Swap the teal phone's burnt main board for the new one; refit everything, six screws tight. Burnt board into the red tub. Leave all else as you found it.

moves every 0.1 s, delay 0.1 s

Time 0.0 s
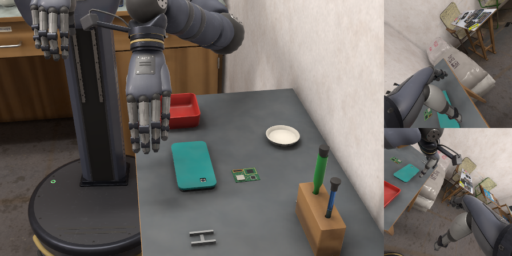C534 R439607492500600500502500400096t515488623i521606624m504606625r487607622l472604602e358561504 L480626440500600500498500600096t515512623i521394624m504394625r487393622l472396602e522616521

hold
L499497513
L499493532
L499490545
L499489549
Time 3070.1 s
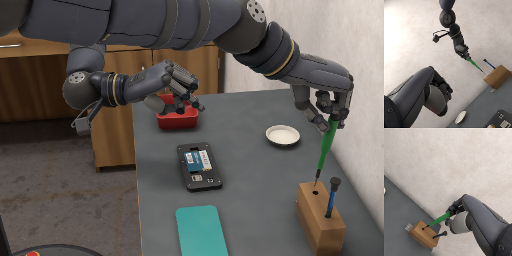C534 R552603406522597493595480525000t513547620i516571627m506545563r490543556l479538554e457534357 L506618445587549495453586520000t521456581i517452624m506456574r490460566l477462560e446594530

R502506498
R501509499
R500512500
R500513500
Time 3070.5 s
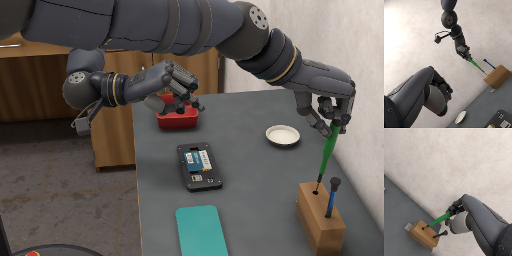C534 R553606405522597493595480525000t513547620i516571627m506545563r490543556l479538554e458536358 L506618445587549495453586520000t521456581i517452624m506456574r490460566l477462560e446594530

R500513500e502503503
R500513500e503504504
R500512501
R499513500
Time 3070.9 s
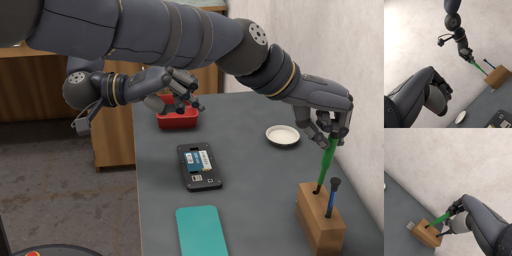C534 R553611405523597494595480525000t513547620i516571627m506545563r490543556l479538554e458537359 L506618445587549495453586520000t521456581i517452624m506456574r490460566l477462560e446593530

R498513500
L501501499
hold
hold
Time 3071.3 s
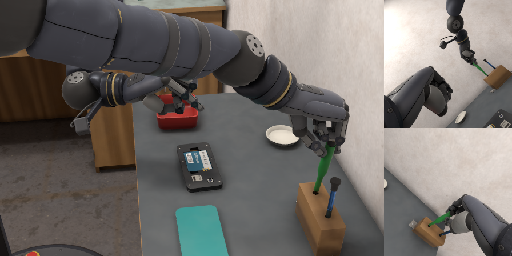C534 R553615405522597494595480525000t513547620i516571627m506545563r490543556l479538554e458540360 L506619445587549495453586520000t521456581i517452624m506456574r490460566l477462560e446594530

Ri501489498
hold
hold
R500498500
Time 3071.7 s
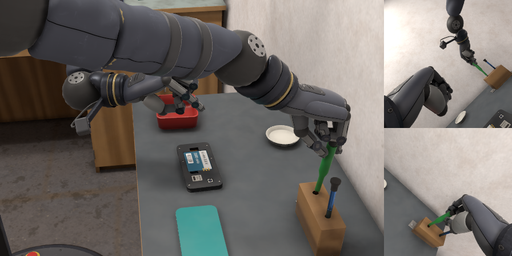C534 R552614405523597493595480525000t513547620i516571627m506545563r490543556l479538554e458540360 L506618445587549495453586520000t521456581i517452624m506456574r490460566l477462560e446593530

hold
hold
hold
R499499500
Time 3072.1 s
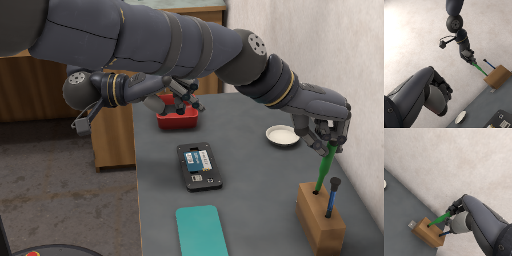C534 R553614405522597493595480525000t513547620i516571627m506545563r490543556l479538554e458539360 L506619445587549495453586520000t521456581i517452624m506456574r490460566l477462560e446593530

R499499499
R499500499
hold
hold
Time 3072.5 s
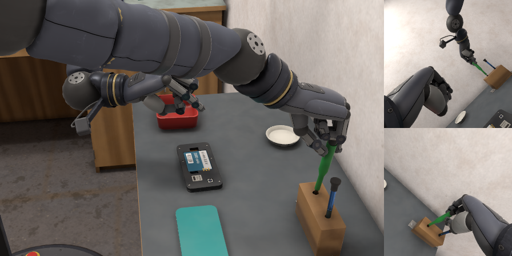C534 R552614405522597493595480525000t513547620i516572627m506545563r490543556l479538554e458539360 L506619445587549495453586520000t521456581i517452624m506456574r490460566l477462560e446593530

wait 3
R501501500
hold
R500501500
hold
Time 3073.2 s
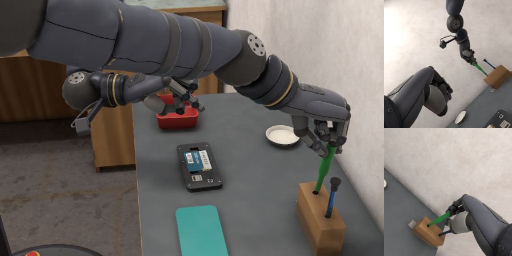C534 R552614405522597493595480525000t513547620i516572627m506545563r490543556l479538554e458539360 L506619445587549495453586520000t521456581i517452624m506456574r490460566l477462560e446593530

hold
hold
R499500500
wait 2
R500500500
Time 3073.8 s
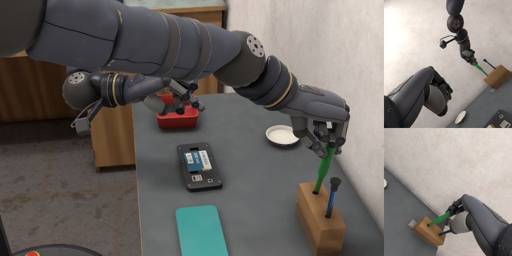C534 R552615404523597493595480524000t513547620i516572627m506545563r490543556l479538554e458540360 L506618445587549495453586520000t521456581i517452624m506456574r490460566l477462560e446593530

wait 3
R500501501
R499502501
R499503500
hold
R500501500
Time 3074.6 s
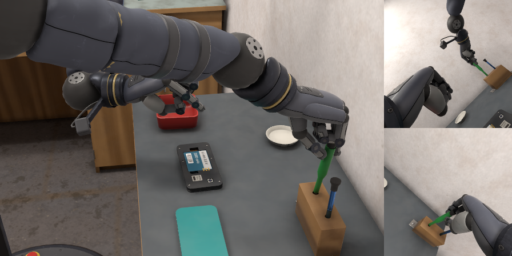C534 R552616405523597493595480525000t513547620i516572627m506545563r490543556l479538554e458540360 L506618445587549495453586520000t521456581i517452624m506456574r490460566l477462560e446593530

hold
hold
hold
R500501501
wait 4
R499501500
R499502500
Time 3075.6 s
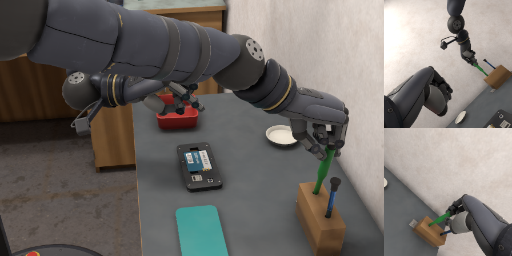C534 R552616405523597493595480525000t513547620i516572627m506545563r490543556l479538554e458541360 L506618445587549495453586520000t521456581i517452624m506456574r490460566l477462560e446593530

R500504500
R500505500
hold
hold
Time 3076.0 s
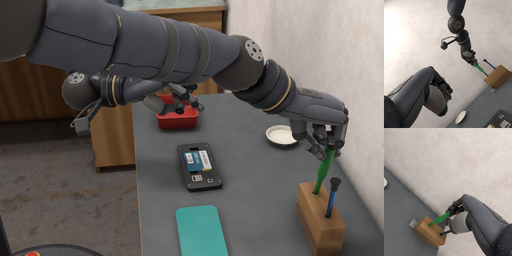C534 R552616405523597493595479525000t513547620i516572627m506545563r490543556l479538554e458541360 L505618445587549495453586520000t521456581i517452624m506456574r490460566l477462560e446593530

R500503500
R499501500
R499500500
R500499500
R500499500
